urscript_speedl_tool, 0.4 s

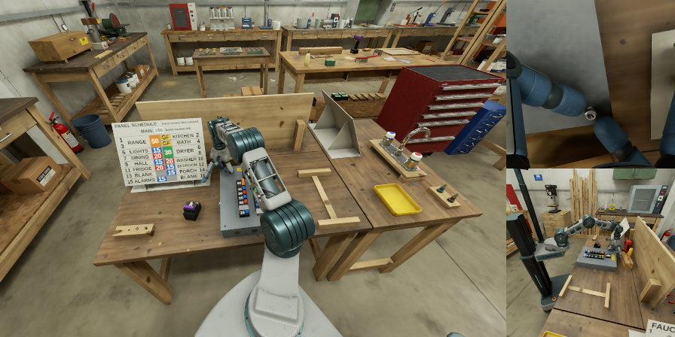R -155 695 726, 0 100 0, -67 0 75, 18, tips 0 -19 127, 119 0 142, 0 18 127, -119 0 142. Base. Head -38 43. Camera 754, 0 68 73, 100 0 0

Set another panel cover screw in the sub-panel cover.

speedl(in_tool([0.050, -0.070, -0.088, -0.04, 0.02, 0.02]), a=5)
rq_move(226)
set_thumb([0.000, 0.000, 0.000])
set_index([0.003, 0.000, -0.002])
set_middle([0.000, 0.000, 0.000])
set_ring([-0.004, 0.000, -0.006])
set_base([0.000, 0.000, 0.000])
set_head([0.00, 0.00])
